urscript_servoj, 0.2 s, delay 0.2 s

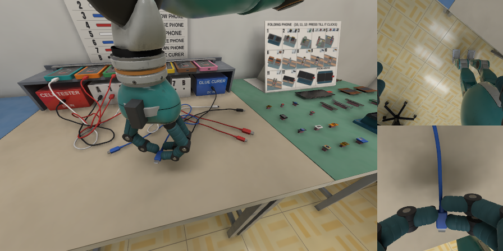R joints 68 54 -73 126 73 -85 -129, 320 -138 55, -1 0 -100, -82 -58 0, 5, tips 0 -11 128, 12 9 130, -12 13 130. L joints -4 145 30 86 -36 100 -69, 346 331 490, 0 0 -100, 0 -100 0, 126, tips 0 75 145, 12 -74 147, -12 -74 147. Torso joints 488. Base. Head -46 39. Camera 168 -61 256, 54 -56 -63, -72 -70 0
servoj([1.1906, 0.9480, -1.2794, 2.2054, 1.2713, -1.4830, -2.2570]) # right
rq_move(245) # right
set_thumb([0.000, -0.011, 0.128]) # right
set_index([0.012, 0.009, 0.130]) # right
set_middle([-0.012, 0.013, 0.130]) # right
servoj([-0.0669, 2.5354, 0.5163, 1.4965, -0.6236, 1.7531, -1.2127]) # left
rq_move(0) # left
set_thumb([0.000, 0.075, 0.145]) # left
set_index([0.012, -0.074, 0.147]) # left
set_middle([-0.012, -0.074, 0.147]) # left
set_torso([0.488])
set_base([0.000, 0.000, 0.0000])
set_head([-0.8005, 0.6823])

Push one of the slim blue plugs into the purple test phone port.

servoj([1.2010, 0.9526, -1.1832, 2.1112, 1.3387, -1.5343, -1.7766]) # right
rq_move(255) # right
set_thumb([0.000, 0.004, 0.118]) # right
set_index([0.012, -0.001, 0.123]) # right
set_middle([-0.012, -0.002, 0.122]) # right
set_base([0.000, 0.000, -0.0004])
set_head([-0.7982, 0.6823])
